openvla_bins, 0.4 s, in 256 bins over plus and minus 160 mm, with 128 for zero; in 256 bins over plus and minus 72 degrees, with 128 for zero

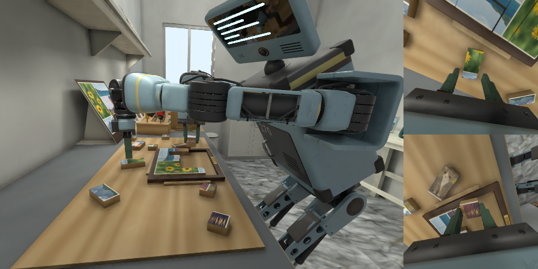R -44 24 786, -4 97 25, 100 6 -6, 38. L -256 61 641, -4 97 25, 40 25 -88, 51. Base. Camera 291, 4 -97 -25

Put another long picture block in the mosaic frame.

135 132 121 129 112 124 71 128 128 128 128 128 128 119 128 128 128
